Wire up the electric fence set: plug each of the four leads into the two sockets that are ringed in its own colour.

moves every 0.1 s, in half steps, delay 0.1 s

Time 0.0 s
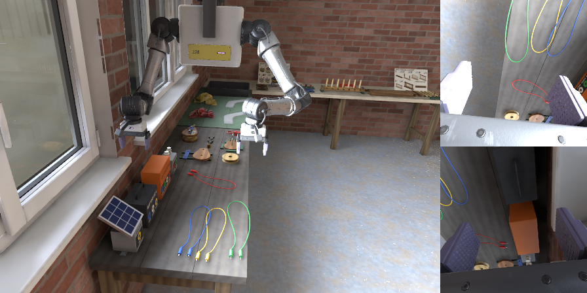C524 R415632536501600500401501510094e406608614 L535627520500600500401500510094e590588581

hold
R503494493498500500500 L496502503
R508484487496500501500 L488504504498500500492
R517464469490498502500 L473510510
R525446451486496502500 L458518517496502501485
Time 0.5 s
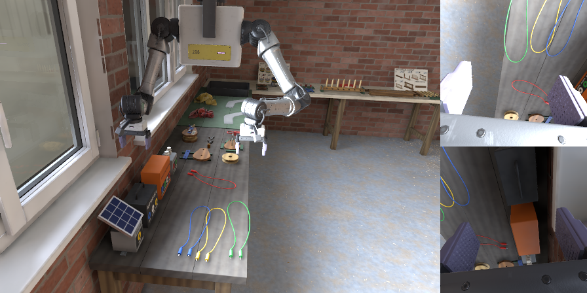C524 R416630534500600498401500510094e406607613 L534628521500600499401500510094e590589581

R534428434480494501500 L445524521496502501500
R540414423478494502500 L435528527494502501491
R545406416476496502500 L430528530494500501500
R545404416474496502500 L428530530494502501492
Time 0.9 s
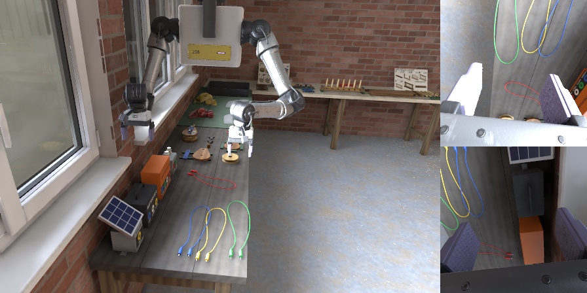C524 R423615520499599484400500506094e409604603 L522633526500600496401500511072e584593582

R545406416474494502500 L429530528494502501500
R543406414474494500500 L430530530492502501492
R538408409474494500500 L430530530492500501500
R531412404474494500500 L428530530494502501493
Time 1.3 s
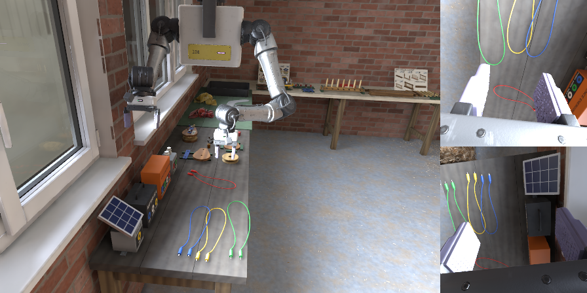C524 R432595503499594466400500503094e415595588 L507639532499600491401500512056e575598584

R524416399476494500500 L428530528494502501500
R519418394476494500500 L429528528494502501492
R515420390476494500500 L430530530494500501500
R513422391476496500500 L429530528494502501493
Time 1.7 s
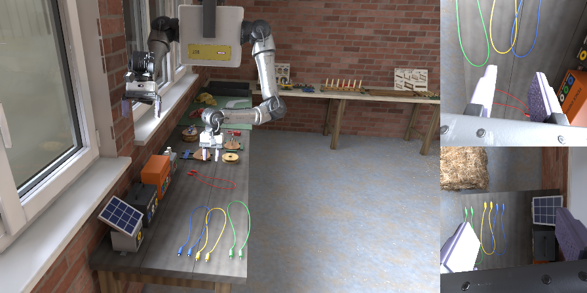C524 R437578481501587451400500499094e419582574 L492645538498599487401500513041e564602586

R512422389476496500500 L430530530492502501500e451510508
R512422389476494500500 L429528528492502501494
R510426397478494500500 L435526527494500501500
R510436409480496499500 L439524524496502501500
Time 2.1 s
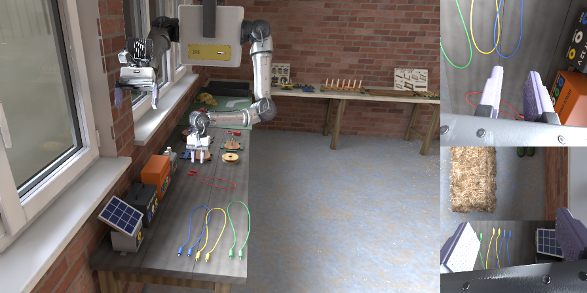C524 R440562459503578437400500495094e424563561 L478651543498598482401500514028e554605588

R509450430484496499500 L455520519496502501500
R506468452488498500500 L470512513
R502484475494498499500 L485506508498500500500
R501496492
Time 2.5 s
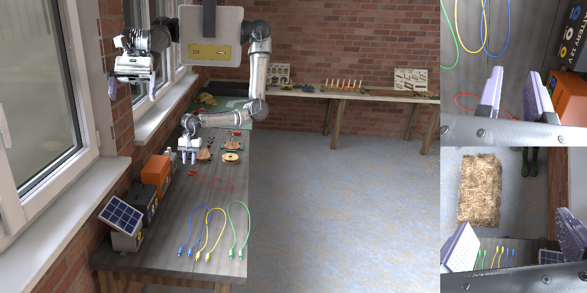C524 R441552446504571430400499493094e428547555 L469655547497598480401500515028e545606590

hold
hold
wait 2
B501500500
B508500500
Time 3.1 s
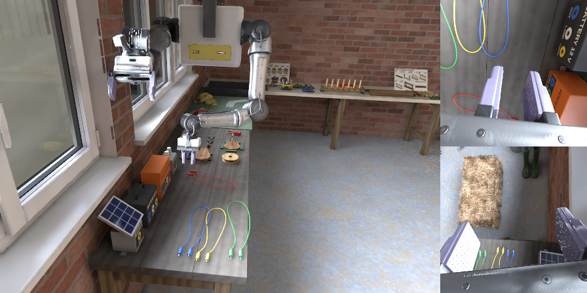C524 R441552445505571430400500492094e429545555 L469655547497598479401500515028e545606591

B520500500
B535500500
B547500499
L499500496 B557500499
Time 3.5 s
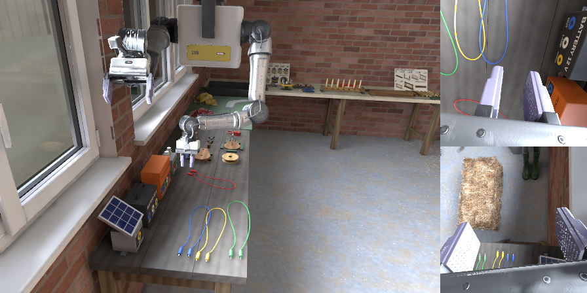C524 R440552436505571430400500493094e428546547 L468655538497598479401500515028e544606583

B563500499
B565500500
B565500499
B560500499
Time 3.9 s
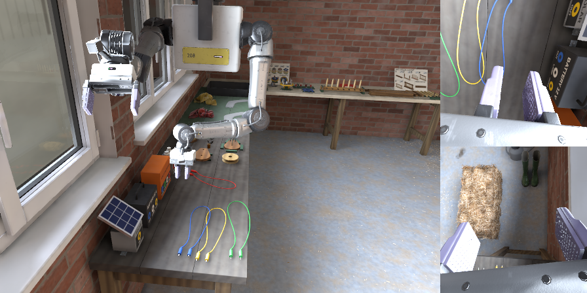C524 R437552410505571430400500493094e425545523 L465655512497598479401500515028e541606559

R500500500 B553501499
B542501500
B529500500
B515499500
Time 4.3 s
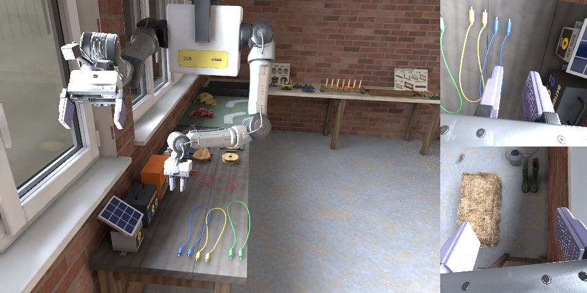C524 R435552389505571430400500493094e423545501 L463655491497598479401500515028e539606536

hold
hold
hold
hold
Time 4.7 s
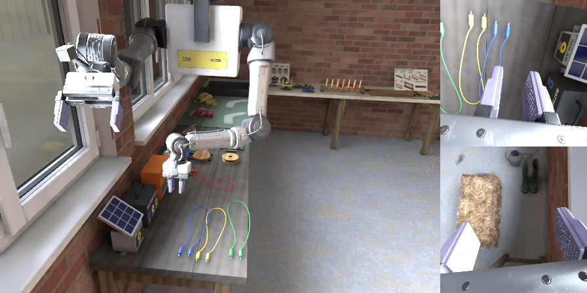C524 R434552388505571430400500493094e422545497 L463655490497598480401500516028e538606532

hold
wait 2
R500506500e500506500 L500506500e500506500
R500516500e500516500 L500516500e500516500
R500530500e500528500 L500528502e500528500
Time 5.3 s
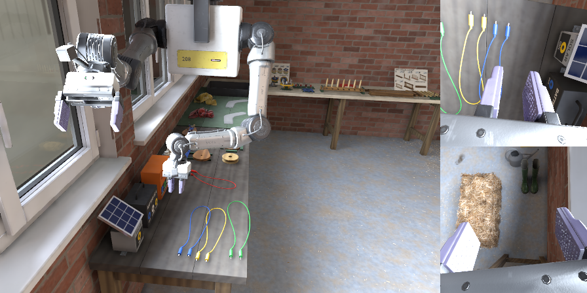C524 R434552387505571430400500493094e422546497 L463655489497598479401500516028e538607532

R500538500e500538500 L500538502e500538500
R500548500e500546500 L500548500e498544500
R500554500e500552502 L500556500e498546502
R500550500e500548502 L500550500e498544502
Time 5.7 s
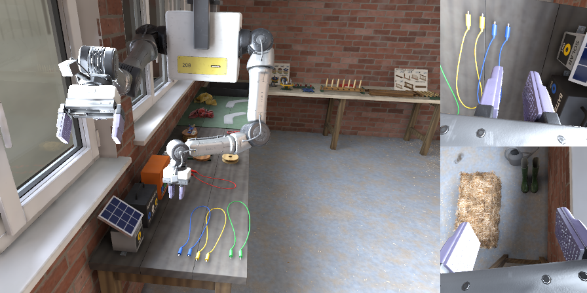C524 R434560387505571430400500493094e422553497 L463663489497598479401500516028e538614533

R500544500e500544500 L500544500e500542500
R500542500e500542500 L500540498e500542500
R500544500e500544500 L500544498e500544500
R500546500e500544500 L500546500e500544500
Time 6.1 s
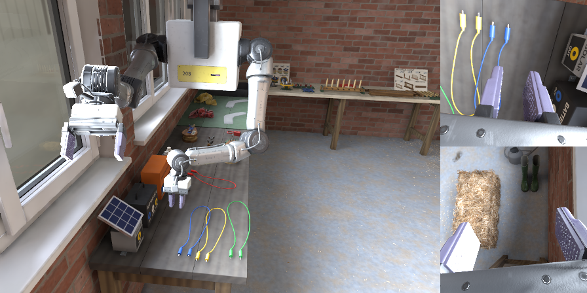C524 R434570387505571430400500493094e422563497 L462673489497598479401500516028e538623533

R500542500e500542500 L500542500e500544500
R500538500e500540500 L500538500e502542500
R500540500e500542500 L500540500e500542500
R500542500e500542500 L500542500e500542500
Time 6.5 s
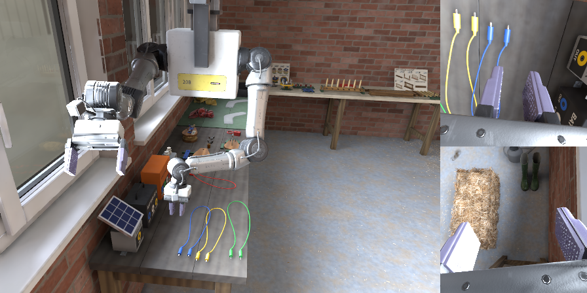C524 R434579387505571430400500493094e422571497 L462682489497598479401500516028e538632533

R500544500e500544500 L500544500e500542500
R500542500e500542500 L500542500e500542500
R500542500e500542500 L500542500e500542500
R500542500e500542500 L500540500e500542500
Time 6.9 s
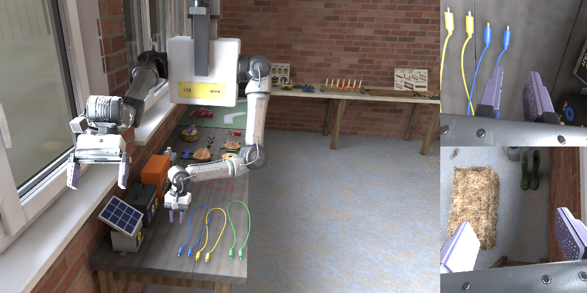C524 R434588387505571430400500493094e422580497 L462691489497598479401500516028e538640533

R500542500e500542500 L500542500e500542500
R500540500e500542500 L500542500e500542500
R500540500e500542500 L500542500e500542500
R500540500e500542500 L500540500e500542500
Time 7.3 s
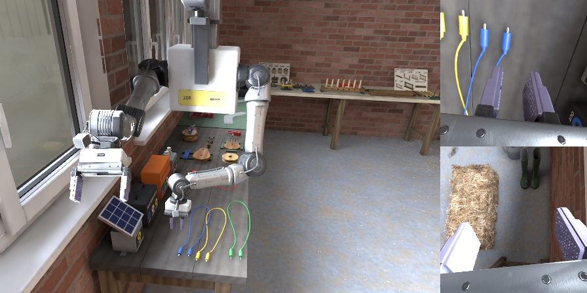C524 R434596387505571430400500493094e422589497 L462700489497598479401500516028e538649533

R500536500e500540500 L500536500e502542498
R500528500e500534498 L500528500e504540497
R500516500 L500516500e502526498
hold
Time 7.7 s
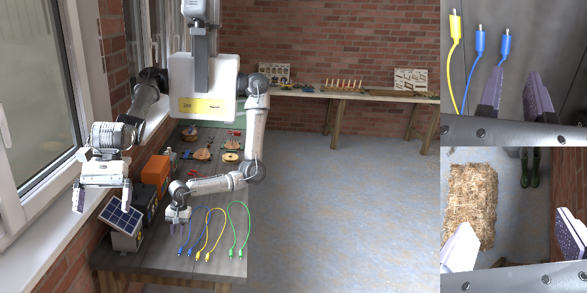C524 R434604388505571430400500493094e422597497 L462707490497598479401500516028e538658532

hold
L500502500
hold
hold
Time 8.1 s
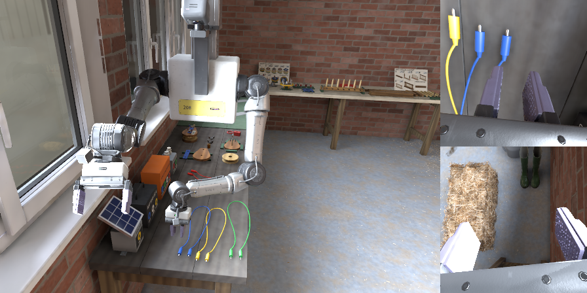C524 R434604387505571430400500493094e422598497 L462707489497598479401500515028e538659532

L503510495496500501500
L505518491492500501500
L510534484486498502500
L511544478480496503500
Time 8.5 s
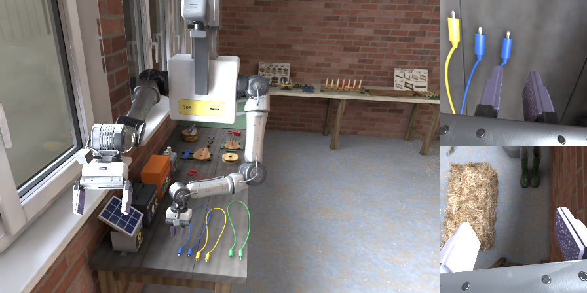C524 R434604387505571430400500493094e422598497 L463709489497597477401500515028e539659533

L511552478478498504500
L509550482482498503500
L506542489488498502500
L503530493
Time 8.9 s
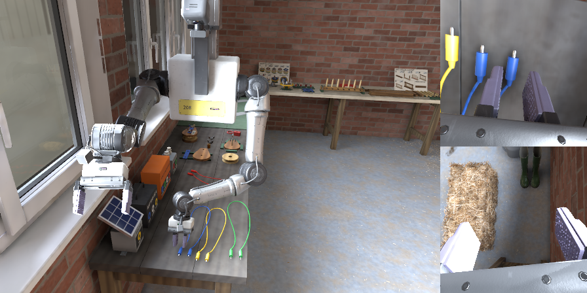C524 R434604388505571430400500493094e422598497 L465719484495593464401500514028e540660535

L500518498
L500510498498500500500
L500506498
hold
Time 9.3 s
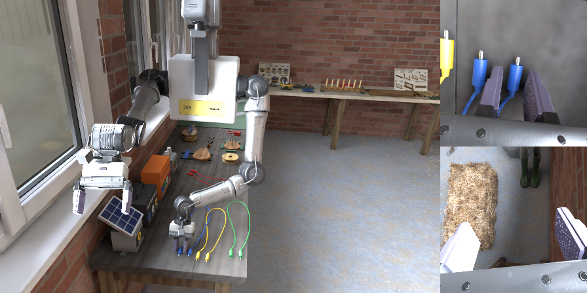C524 R434604388505571430400500493094e422598497 L465723484495592462401500513028e539661536

L500506498500500500472
hold
hold
hold
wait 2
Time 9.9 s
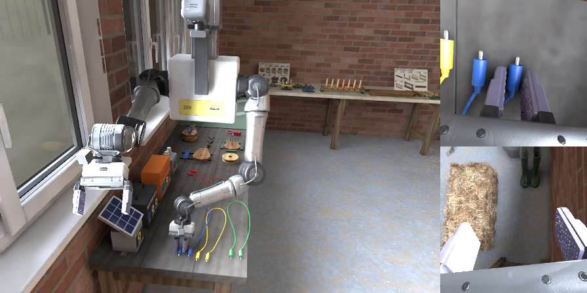C524 R434604388505571430400500493094e422598497 L465723484495592461401500513016e539661536

L502506500
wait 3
L502498500
L502488500
L501470504500502500500
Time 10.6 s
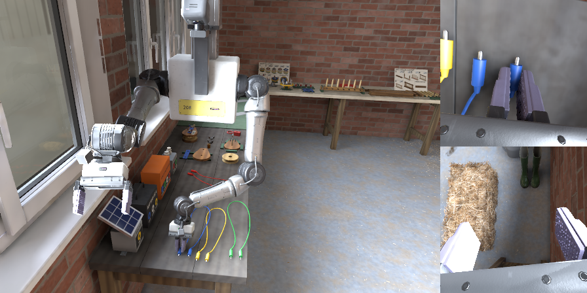C524 R434604387505571430400500493094e422598497 L465723484495592461401500513012e539661536

L498456511500506500500e519496491
L495452529500514500500
L492456550500524500500
L485472584502538500500
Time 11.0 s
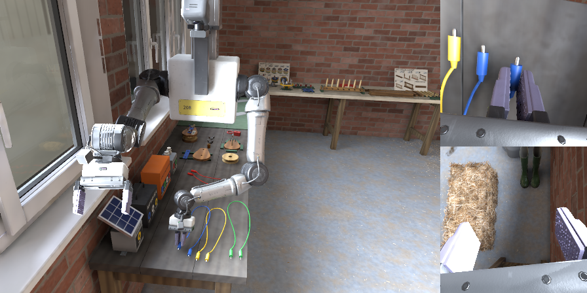C524 R434604387505571430400500493094e422598497 L465715486493592461402500518012e543660535

L481484605502550500500
L479492619500556500500e533504517
L480494623500558500500e531502513
L480494623500558500500e522502513
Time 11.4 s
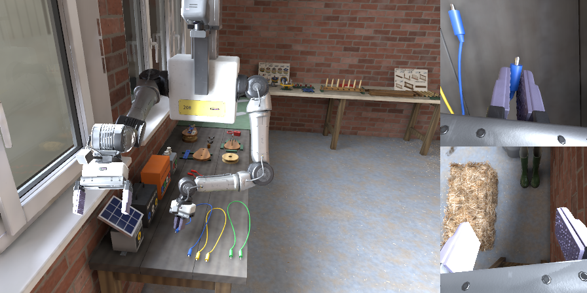C524 R434604388505571430400500493094e422598497 L461711506481592466412500548012e550662539

L478494625502560500500e514504512
L479494627502560500500e506504509
L481496627500560500500e499504506
L480496625500558500500e493502505
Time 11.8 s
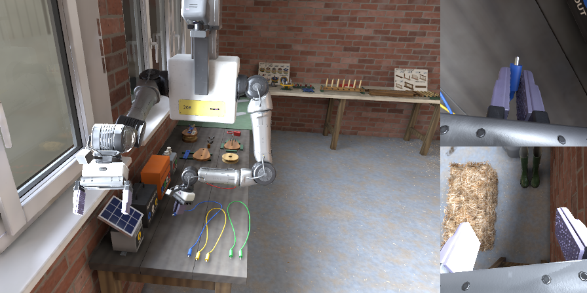C524 R434605388505571430400500493094e422598497 L457709532469592477440500580012e553662542

L480494623502556500500e485502505
L482494612502552500500e478504504
L485496596500546500500
L491498568500534500500
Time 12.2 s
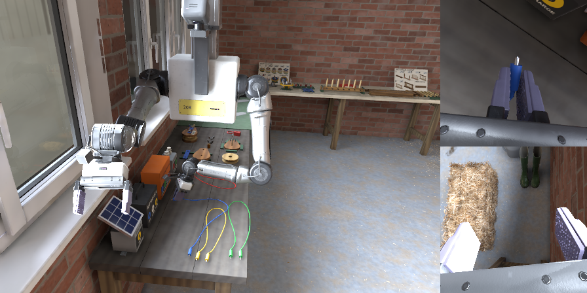C524 R434604388505571430400500493094e422598497 L453708557463592490476500597012e550663543

L493496544502522500500
L495498521
L499500506500502500500
hold
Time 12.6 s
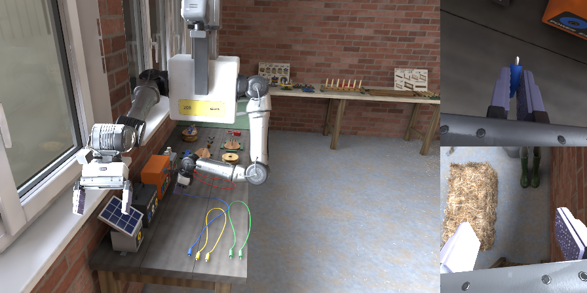C524 R434604387505571430400500493094e422598497 L452708567462592498493500600012e547664543

hold
L495502507500502500500
L490506516500506500500
L481512532500512502500
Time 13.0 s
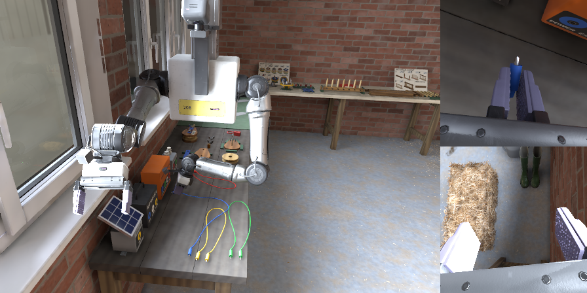C524 R434604387505571430400500493094e422598497 L452708568461592497494500600012e547664544

L475516543500516502500
L467516548500516500500
L467516544500516500500
L469512532500512500500
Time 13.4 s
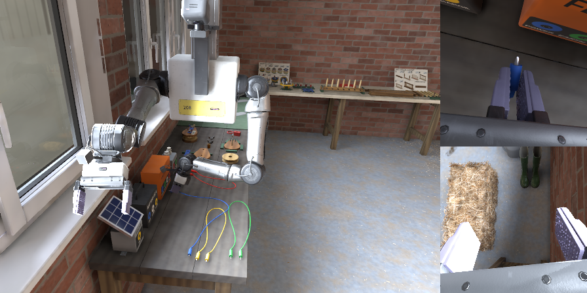C524 R434604388505571430400500493094e422598497 L447711576461592501503500600012e541665546

L471508519e466498504
L471502509502502500500
L472500505
L476498502500500502500
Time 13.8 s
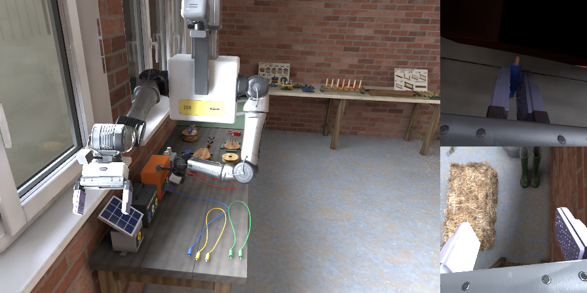C524 R434604388505571430400500493094e422598497 L440713580461592504509500600012e534665548

L476496504
L476496502
L470494503501500504500
L470494503
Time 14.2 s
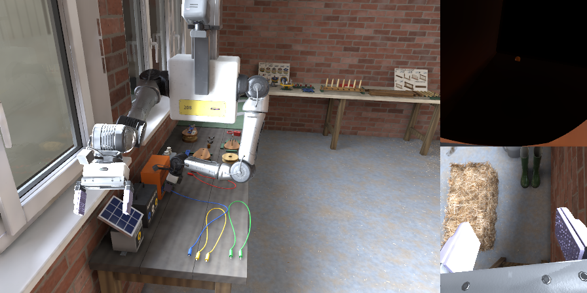C524 R435605387505571430400500493094e422598497 L437713581462592504509500600012e530665549

L472492503
hold
hold
L484496501
